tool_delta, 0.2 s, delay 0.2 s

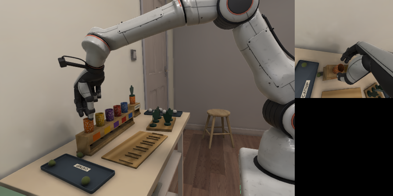R -254 183 664, 0 100 0, -62 0 79, 53, tips 21 29 176, 34 103 178, 9 104 178, -14 57 93, -30 56 84. Base. Camera 1103, -1 19 98, 100 4 0

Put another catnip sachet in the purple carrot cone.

R500500496500500500501t500499500i500500500m500500500r500500500l500500499
